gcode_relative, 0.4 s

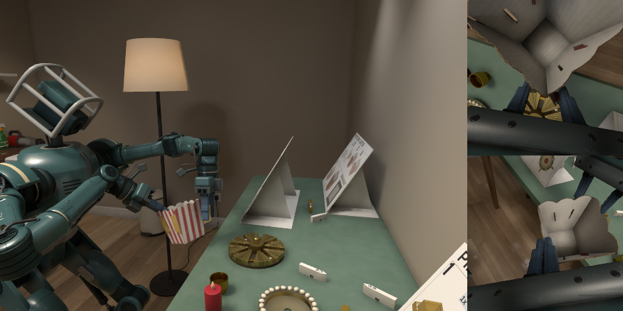R 433 -28 911, 63 45 -63, 78 -43 46, 1. L 573 -13 906, 6 -22 -97, -3 98 -22, 45. Base. Camera 869 -835 1291, -24 94 -22, 97 25 -1

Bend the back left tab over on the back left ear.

T1 G91 G1 X0.0 Y0.0 Z0.0 A0.0 B-0.1 C0.2 S0.0
T2 G91 G1 X0.0 Y0.1 Z-0.5 A0.0 B0.1 C0.1 S6.5
